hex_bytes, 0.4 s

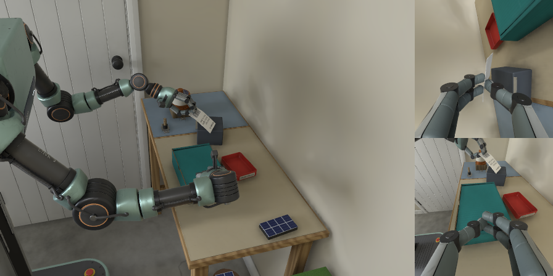R 33 702 844, -15 51 85, 98 -5 20, 0, tips 0 -3 144, 12 5 146, -12 6 146. L -34 671 1193, 89 42 -15, -41 91 11, 0, tips 0 8 145, 12 -5 146, -12 -6 146. Base. Camera 836, 2 56 83, 100 -4 0

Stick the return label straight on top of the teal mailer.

800800800800800800FF4800800800800800800800800800B76787921833C339F9FFF800800800800800800800800800800800800
